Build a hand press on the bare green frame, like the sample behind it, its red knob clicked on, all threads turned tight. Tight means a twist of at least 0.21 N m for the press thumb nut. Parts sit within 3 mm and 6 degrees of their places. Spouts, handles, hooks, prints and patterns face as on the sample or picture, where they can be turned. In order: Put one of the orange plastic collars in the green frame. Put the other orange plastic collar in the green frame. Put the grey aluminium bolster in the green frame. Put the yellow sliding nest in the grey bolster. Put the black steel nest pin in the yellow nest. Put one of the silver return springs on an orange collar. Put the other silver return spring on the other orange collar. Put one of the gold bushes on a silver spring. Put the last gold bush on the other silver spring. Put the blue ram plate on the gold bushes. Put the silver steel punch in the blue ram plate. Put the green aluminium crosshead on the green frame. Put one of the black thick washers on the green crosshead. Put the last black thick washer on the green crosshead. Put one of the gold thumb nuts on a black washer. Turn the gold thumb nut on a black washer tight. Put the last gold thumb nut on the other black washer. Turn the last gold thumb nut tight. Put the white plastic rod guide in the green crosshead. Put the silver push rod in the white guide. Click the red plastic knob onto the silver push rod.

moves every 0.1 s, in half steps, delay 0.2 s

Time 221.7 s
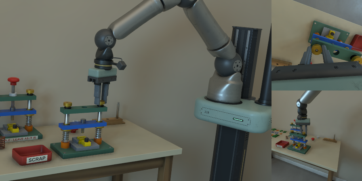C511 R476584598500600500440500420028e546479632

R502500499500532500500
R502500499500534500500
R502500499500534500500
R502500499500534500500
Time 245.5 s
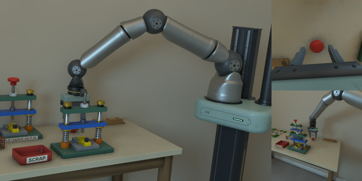C511 R447621638500600500417500444064e518509647

R500506500
hold
hold
hold
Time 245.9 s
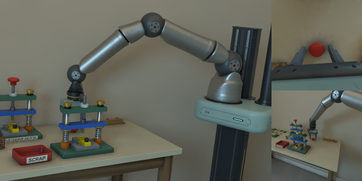C511 R447624638500600500417500444064e518510647

R500500500500500500460
R500500500500500500460
R500500500500500500460
R500500500500500500490
R500500500500500500490
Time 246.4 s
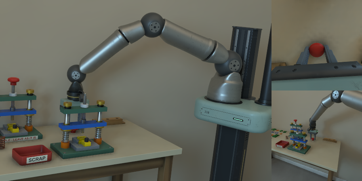C511 R447624638500600500417500444041e518510647

R500500500500500500490
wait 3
R501484496
R505464486
R510444468
R513432451
R517424441
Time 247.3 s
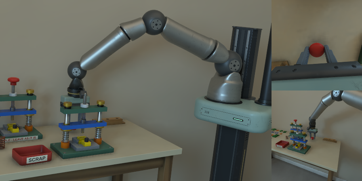C511 R448617635500600499417500444041e520505645

R519420441
R520418443
R518418443
R518418443
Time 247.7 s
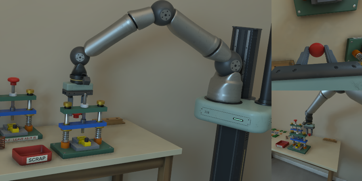C511 R452600622500600500417500444041e528495639

R518418443
R518416445
R517418448
R518424443
